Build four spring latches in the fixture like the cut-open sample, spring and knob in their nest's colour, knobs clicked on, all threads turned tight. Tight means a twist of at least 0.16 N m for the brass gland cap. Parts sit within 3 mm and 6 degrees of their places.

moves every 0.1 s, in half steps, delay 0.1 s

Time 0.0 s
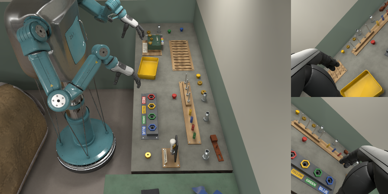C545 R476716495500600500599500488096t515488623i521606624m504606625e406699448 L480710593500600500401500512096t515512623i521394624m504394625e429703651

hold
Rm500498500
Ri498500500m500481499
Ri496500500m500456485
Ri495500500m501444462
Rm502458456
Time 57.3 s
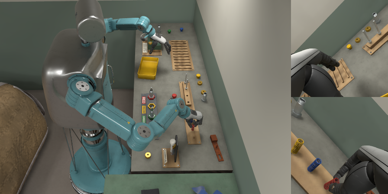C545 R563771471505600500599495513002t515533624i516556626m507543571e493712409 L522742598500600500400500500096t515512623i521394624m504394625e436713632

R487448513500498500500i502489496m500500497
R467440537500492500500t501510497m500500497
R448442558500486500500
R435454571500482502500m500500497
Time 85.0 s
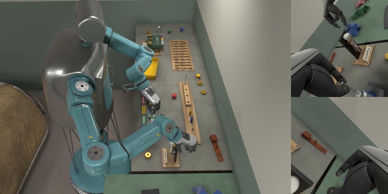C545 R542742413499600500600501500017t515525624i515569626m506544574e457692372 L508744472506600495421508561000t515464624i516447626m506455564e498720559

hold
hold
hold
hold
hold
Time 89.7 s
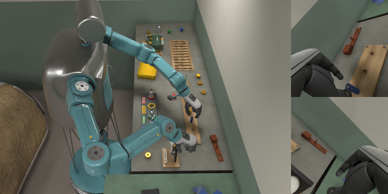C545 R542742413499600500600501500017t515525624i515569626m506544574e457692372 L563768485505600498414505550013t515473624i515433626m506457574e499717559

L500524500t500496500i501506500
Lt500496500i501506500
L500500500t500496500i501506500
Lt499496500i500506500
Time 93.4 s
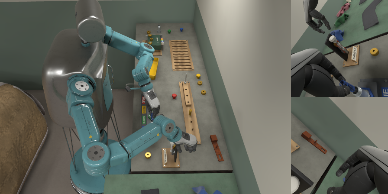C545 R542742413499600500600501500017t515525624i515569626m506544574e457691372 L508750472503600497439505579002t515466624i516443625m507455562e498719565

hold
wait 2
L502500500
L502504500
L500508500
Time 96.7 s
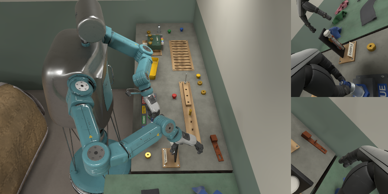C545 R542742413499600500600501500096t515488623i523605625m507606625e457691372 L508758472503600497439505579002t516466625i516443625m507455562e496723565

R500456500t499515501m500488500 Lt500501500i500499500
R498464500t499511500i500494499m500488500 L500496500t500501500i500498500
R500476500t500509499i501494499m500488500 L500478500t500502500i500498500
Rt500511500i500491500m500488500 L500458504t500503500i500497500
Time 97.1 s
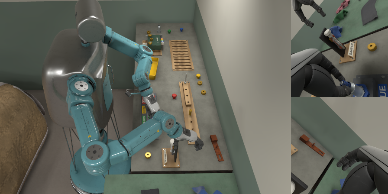C545 R542734413500600500600500500074t515504625i523592626m506593625e457690372 L508757472503600497438505578005t516468625i516441626m507455562e496723565

Rt500512500i500490500m500488500 L506444524502494500500t499508500i499491500m500501504
Rt500511500i500490500m500488500 L516442549502488502500t499506500e515468535
Rt500509500i500489500m500488500 L522454579500484502500m500501508e507474562
Rt500508500i500488500m500495500 L528466598500480502500m500500504e496482583
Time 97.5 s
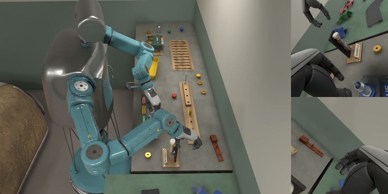C545 R542733413500600500600500500045t515518625i524580626m506576625e457689372 L510746479503600497434504575015t515475625i515433626m507456566e499717572

Rt500502500i500494500m500495500 L530478606500476502500e487488589
Rt500503500i500494500m500496500 L533484608500476502500m500500502
Rt500502499i500497499m500497499 L531488608502476502500
Rt501507499i500495499m500496499 L531490610502478502500
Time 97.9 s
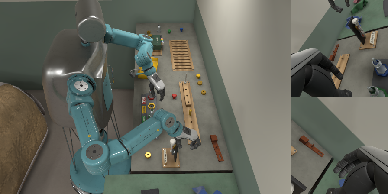C545 R542733413500600500600500500033t515523625i524571626m506570625e457689372 L515742498502600497424504564016t515475625i515431626m507456570e496715586

Rt500501500i500499500m500499500 L531492610502478502500m499500502
Rt500503500i500498500m500498500 L531490610502476502500m499500502
Rt500498500i500501500m500501500 L531490608502476502500m500500502
Rt500499500m500501500 L531490608500476500500m500500502e450470576
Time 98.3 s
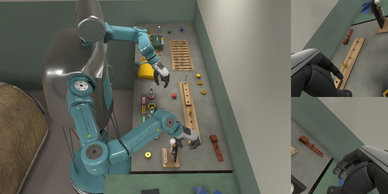C545 R542733413500600500600500500026t515527624i524567625m506567625e457689372 L522739521502600498414502551016t515475625i515431626m506457572e488712604

Re498492498 L531490608500476500500
L531488608500476502500
L531490608502478502500
L531492610502476500500
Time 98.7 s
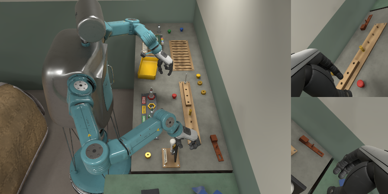C545 R542733413500600500600500500027t515526624i524568625m506568625e457688372 L528737543501600498407502536016t515475625i515431626m506457574e477706619

L531490610502476500500
L531492610500476502500
L531494608502478502500
L531498608502478500500
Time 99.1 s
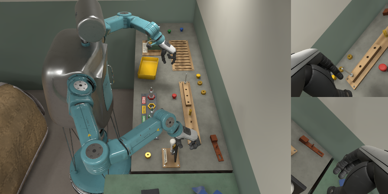C545 R542733413500600500600500500027t515526624i524568625m506568625e457688372 L534735566500600499402501519016t515475625i515431626m506457574e465700628

L530508604502478500500
L528520596500478500500
L519530567500484500500
L509534537502492500500
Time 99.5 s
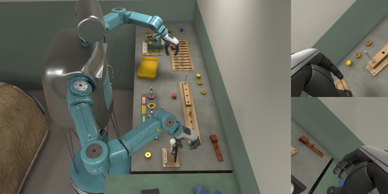C545 R542733413500600500600500500027t515526624i524568625m506568625e457688372 L541737588500600500400500504016t515475625i515431626m506457574e458697632

L503524514
hold
hold
hold
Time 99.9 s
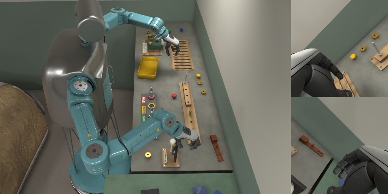C545 R542733413499600500600501500027t515526624i524568625m506568625e457688372 L542742593500600501400500500016t515475625i515431626m506457574e456697633

B499504500
B497513500
B494527500
R498498504498500498500 B490540500
B488550500
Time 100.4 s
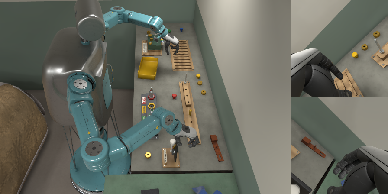C545 R541734418499600501600501500027t515526624i524568625m506568625e456688377 L541741597500600501400500500016t515475625i515431626m506457574e455697638

B487556500
B486558500
R500500502 B486556501
B488551501
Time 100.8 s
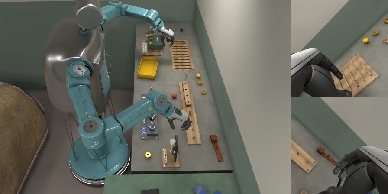C545 R535733442500600500600500500027t515526624i524568625m506568625e450688400 L535742621500600501400500500016t515475625i515431626m506457574e450697662

B490542500
L502500498 B493531500
B496517500
hold
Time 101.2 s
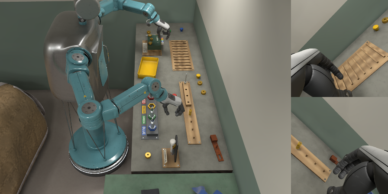C545 R531733462500600499600500500027t515526624i524568625m506568625e446688421 L530742642500600500400500500016t515475625i515431626m506457574e444697682

hold
hold
hold
hold
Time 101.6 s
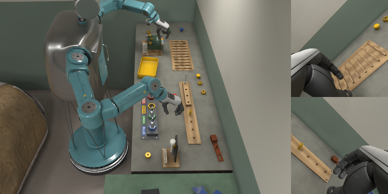C545 R531733462500600500600500500027t515526624i524568625m506568625e446688421 L530741642500600501400500500016t515475625i515431626m506457574e444697682

hold
hold
hold
Re498514500
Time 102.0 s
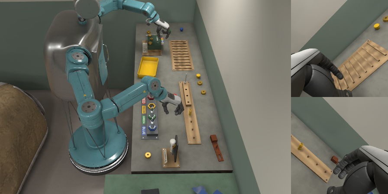C545 R531733462500600500600500500027t515526624i524568625m506568625e446688421 L530742642500600501400500500016t515475625i515431626m506457574e444697682

Re502526504
Re500534504
Re502532506
Re502532506
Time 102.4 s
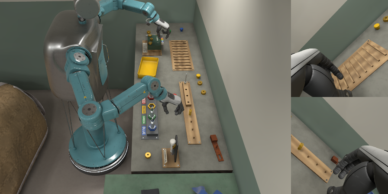C545 R531733462500600500600500500027t515526624i524568625m506568625e446693421 L530742642500600501400500500016t515475625i515431626m506457574e444697682

Re503536508
Re503540510
Re505544514
Re507548517
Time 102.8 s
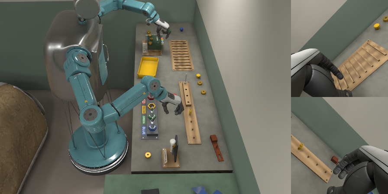C545 R531733462500600500600500500027t515526624i524568625m506568625e446700423 L530741642500600501400500500016t515475625i515431626m506457574e444697682

R500500502e508552521
Re510552523
R500500500
Re503516508
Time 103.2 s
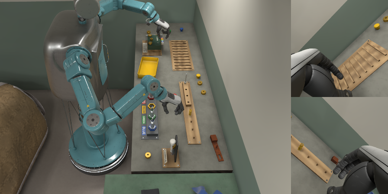C545 R531733462500600500600500500027t515526624i524568625m506568625e447710427 L530742642500600501400500500016t515475625i515431626m506457574e444697682

hold
hold
hold
R498502498t500498500i500501500m500501500
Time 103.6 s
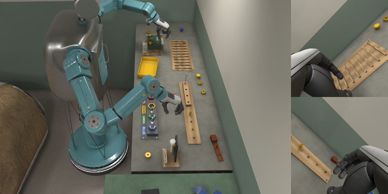C545 R530733462500600500600500500027t515526624i524568625m506568625e448712428 L530742642500600501400500500016t515475625i515431626m506457574e444697682

R489510489500504500500t500493500i500507500m500507500
R476520476500510500500t500491500i500509500m500508500
R461532461500516500500i500507500
R450540450500518500500
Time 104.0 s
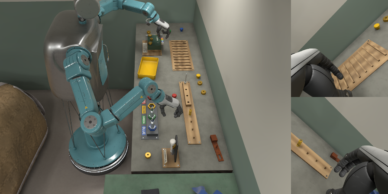C545 R526737458500600500600500494043t515518624i524576625m506576625e441711424 L530742642500600501400500500016t515475625i515431626m506457574e444697682

R450542448500518500500
R454540449500518500500e433432467
R458538455500518500500e448422474
R463536465500514502500e459452485
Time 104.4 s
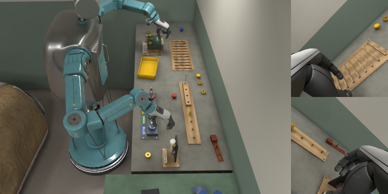C545 R517745448501600500598499482045t515517624i524577625m506576625e429702419 L530742642500600500400500500016t515475625i515431626m506457574e444697682

R466534471500512502500e460518501
R467536468500512502500e453558510
R463544461500514500500
R456558455500516500500
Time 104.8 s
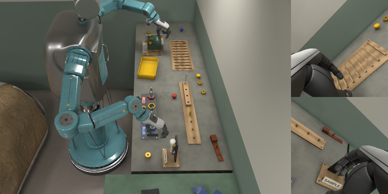C545 R510752441500600500596500474045t515517624i524577625m506576625e420702418 L530742642500600501400500500016t515475625i515431626m506457574e444697682

R457572457498516500500
R465578465498514500500
R476572476500510502500
R487558487
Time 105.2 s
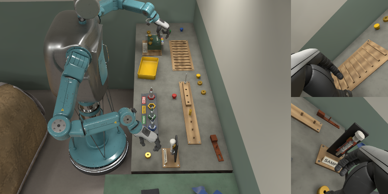C545 R502766433500600500593500463045t515517624i524577625m506576625e409714423 L530742642500600501400500500016t515475625i515431626m506457574e444697682

R496536494
hold
hold
hold
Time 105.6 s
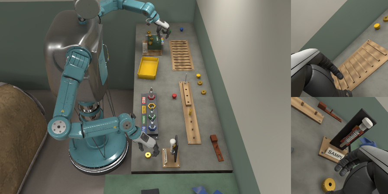C545 R501773432499600500593501462045t515517624i524577625m506576625e408717425 L530742642500600501400500500016t515475625i515431626m506457574e444697682

hold
R500500500
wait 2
R500514498t500506500i500495500m500496500
R500528496
R500534496500500498500m500496500
R500532498t500504500i500496500m500496500e500510506
